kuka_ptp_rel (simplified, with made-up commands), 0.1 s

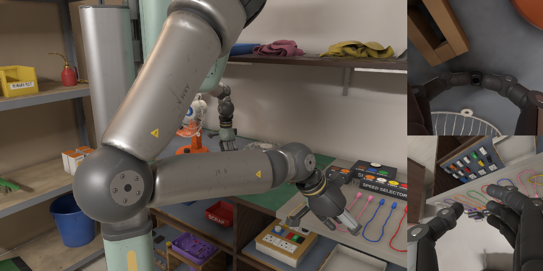R joints -47 23 0 134 -1 -47 -66, 350 -278 945, 64 0 -77, 0 100 0, 29, tips 0 -24 145, 23 23 147, 0 22 147, -23 23 147. L joints 21 58 -42 63 -61 -18 -14, 411 540 798, 0 0 -100, 0 100 0, 11, tips 0 17 128, 23 -96 135, 0 -12 130, -23 -96 135. Torso joints 910. Base. Camera -153 -753 1369, 31 90 -31, 94 -34 -2

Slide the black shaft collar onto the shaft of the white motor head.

R: PTP_REL {A1 -0.17, A2 0.11, A3 0.14, A4 0.24, A5 -0.12, A6 -0.08, A7 0.20}
R: GRIP(29.8)
L: PTP_REL {A1 -0.03, A2 0.33, A3 0.15, A4 0.55, A5 -0.33, A6 -0.03, A7 0.37}
L: GRIP(0.0)
L: SET_ring({ring_x 0.0, ring_y 1.1, ring_z 0.5})
